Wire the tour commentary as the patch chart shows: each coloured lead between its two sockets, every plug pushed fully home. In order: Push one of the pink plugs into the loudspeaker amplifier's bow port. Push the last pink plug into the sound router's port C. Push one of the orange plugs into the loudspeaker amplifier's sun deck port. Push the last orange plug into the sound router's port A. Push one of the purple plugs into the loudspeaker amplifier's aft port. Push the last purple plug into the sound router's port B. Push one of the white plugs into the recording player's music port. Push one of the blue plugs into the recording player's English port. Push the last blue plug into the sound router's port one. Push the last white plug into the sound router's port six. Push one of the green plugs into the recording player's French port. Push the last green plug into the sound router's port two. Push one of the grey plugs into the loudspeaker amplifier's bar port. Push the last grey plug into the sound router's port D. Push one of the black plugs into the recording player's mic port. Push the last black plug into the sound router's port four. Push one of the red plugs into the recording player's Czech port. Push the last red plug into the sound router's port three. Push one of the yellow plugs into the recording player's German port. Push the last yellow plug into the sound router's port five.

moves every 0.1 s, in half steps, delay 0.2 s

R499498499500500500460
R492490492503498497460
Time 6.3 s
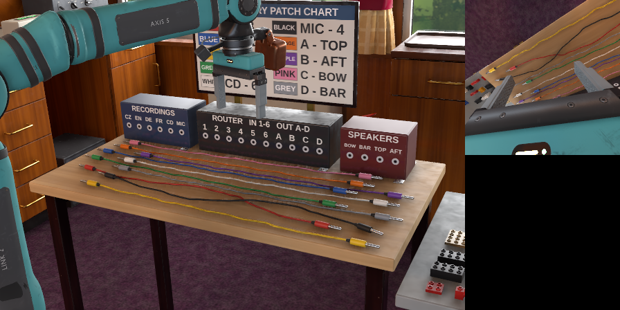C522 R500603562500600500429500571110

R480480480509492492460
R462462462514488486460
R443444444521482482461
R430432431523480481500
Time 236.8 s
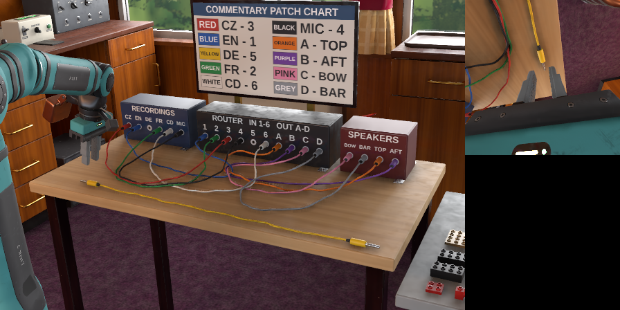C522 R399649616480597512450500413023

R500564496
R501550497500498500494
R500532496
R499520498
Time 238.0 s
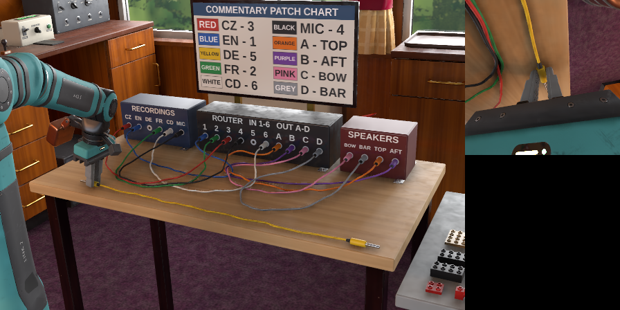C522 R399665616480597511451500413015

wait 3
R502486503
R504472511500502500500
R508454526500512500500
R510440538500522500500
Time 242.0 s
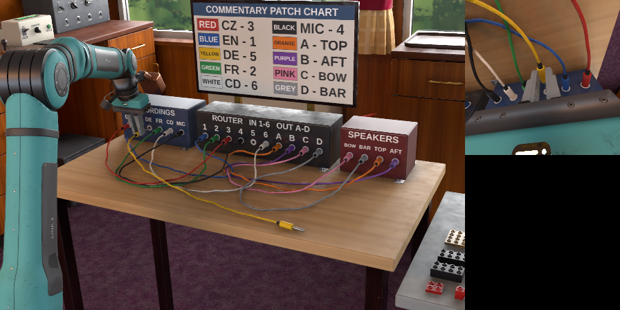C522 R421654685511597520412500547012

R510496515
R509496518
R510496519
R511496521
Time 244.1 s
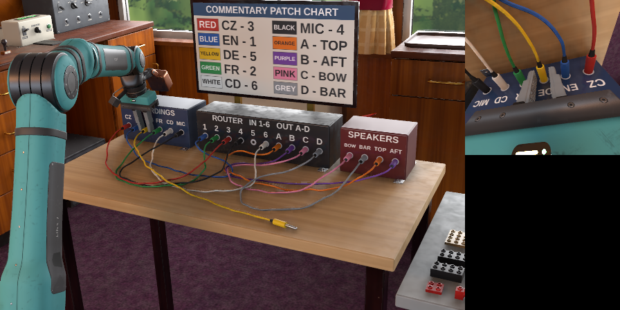C522 R425654693511598519412501547024

R495434398501518502500
R521442375501528502500
R547456365500536500500
R572476363500540500500
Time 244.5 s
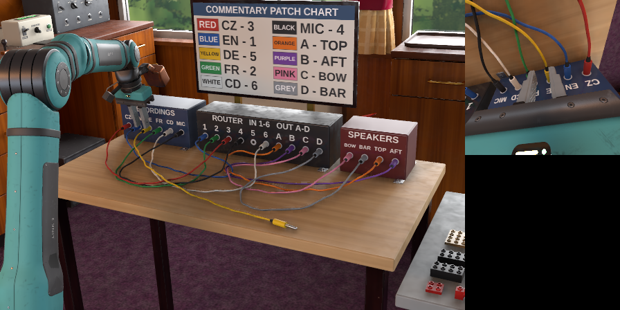C522 R424646681512597519415500553024

R587488365499542498500
R593494365500542500500
R595496365499544498500
R597496364499544499500
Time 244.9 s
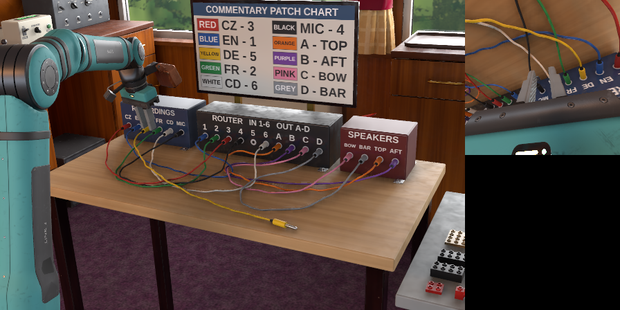C522 R436643661515597517428500570024

R598498365499544499500
R598498365498542499500
R598498366498542499500
R596498367498542499500
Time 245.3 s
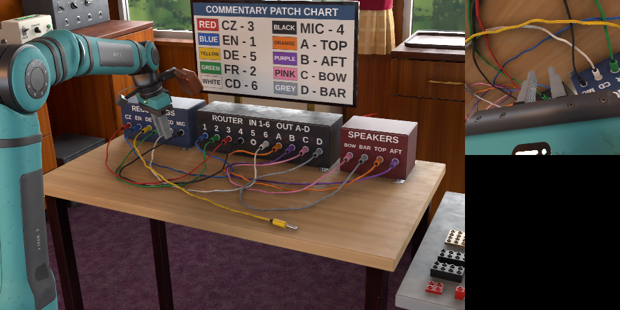C522 R448643643518597513443500582024

R596498366498544499500
R597496365498544499500
R596496365498544499500
R596496365498544499500
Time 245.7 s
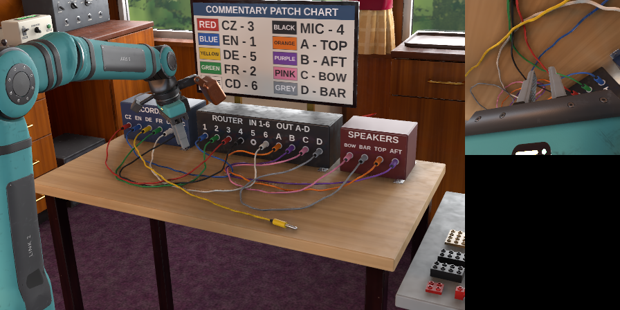C522 R464643621521598508466500594024

R597498364501544498500
R596498365500544498500
R598498365498542498500
R595498365498542498500
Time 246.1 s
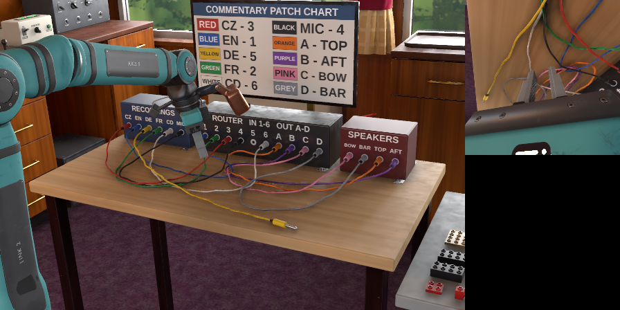C522 R479643601522598503488499599024

R595498366498542498500
R594502365498544498500
R595504366498544500500
R595512366498544500500
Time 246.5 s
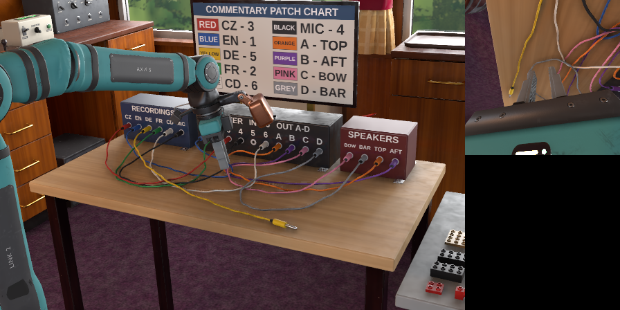C522 R493643581522597499510499600024

R593516370498544500500
R584518379498542498500
R573518395498542499500
R555516420497538499500
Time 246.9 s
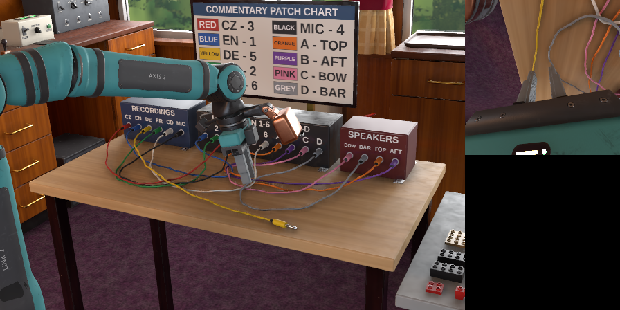C522 R507646562521598493532500595024

R539512441499532498500
R523506465499522498500
hold
hold
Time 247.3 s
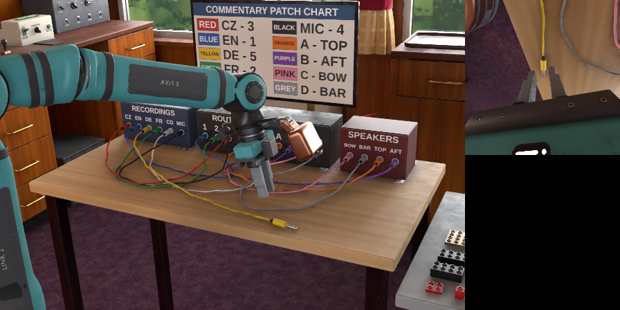C522 R514648551519598490549500587024

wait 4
R497498499
R496498500
hold
hold
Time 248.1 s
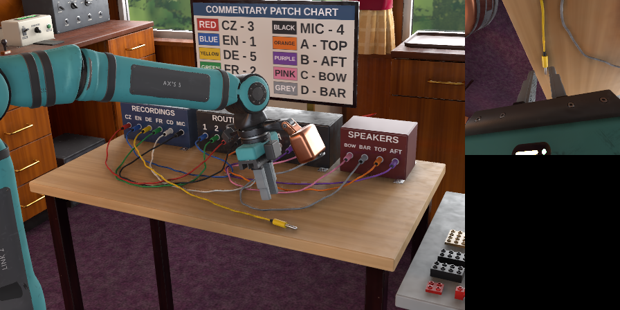C522 R515648551520597489551500586024

R498498501
hold
hold
R512522497500508500497
R526548494500516500500
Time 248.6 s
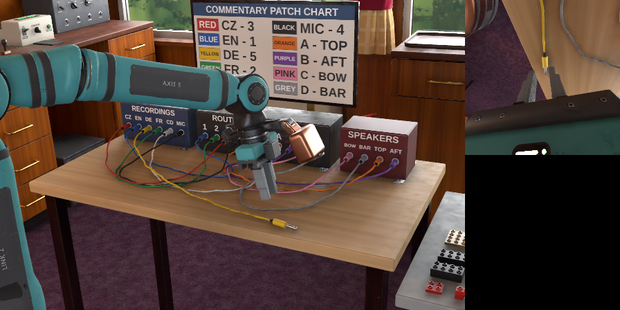C522 R514648551520597489551500586024

R530570492500524500500
R526578493500526500500
R516564494500520500500
R506548495500512500495
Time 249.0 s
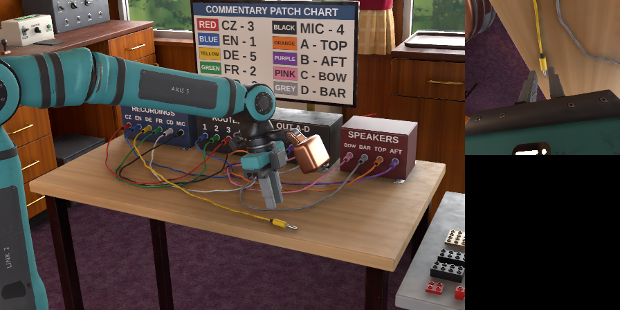C522 R518655550518597487557500582021

R500532497
R499520498
R500512500
R500508500
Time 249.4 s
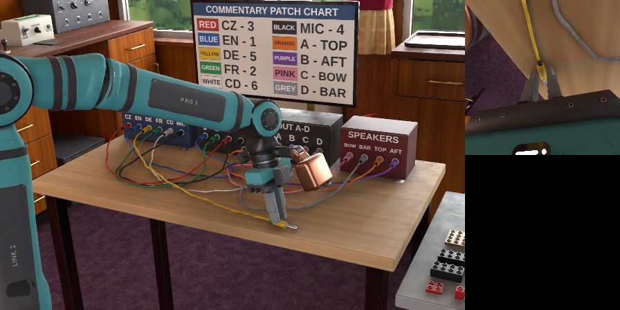C522 R519663550517598486563500578016

hold
R497502500
hold
R497498500500500500484
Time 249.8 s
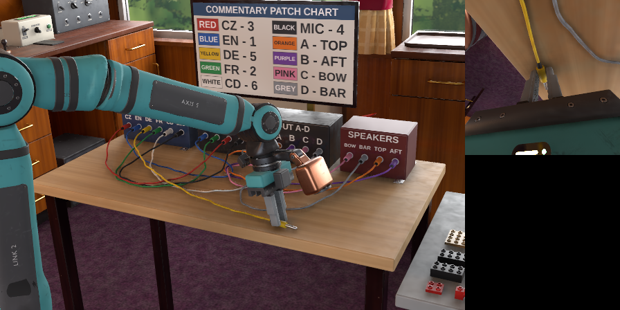C522 R519665550517597486563500578016

hold
R499498498
hold
hold
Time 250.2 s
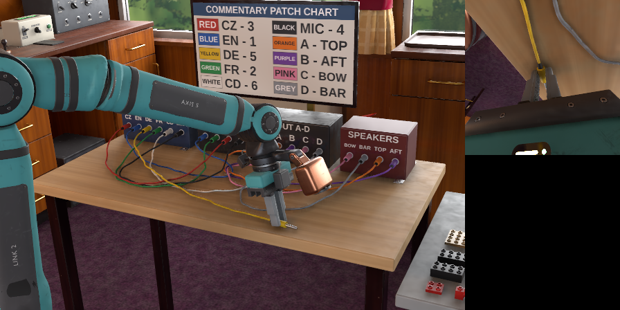C522 R519665550517598486563500578013

hold
R496484508
R494470521500498500500
R489448537499488498500
R486432553500478500500
R481424566500464500500
R477424577500456500500
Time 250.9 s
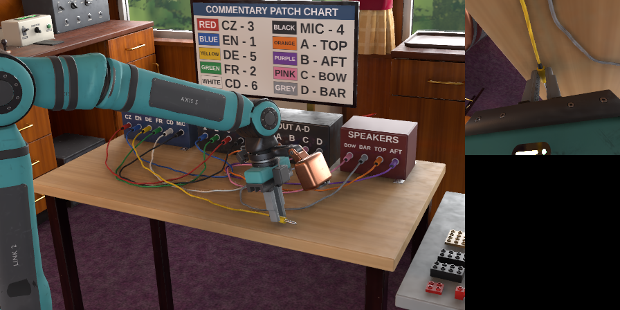C522 R519662552517597486562500579013

R472432584502450499500
R466440589502446499500
R461454596503446501500
R459464599503446501500
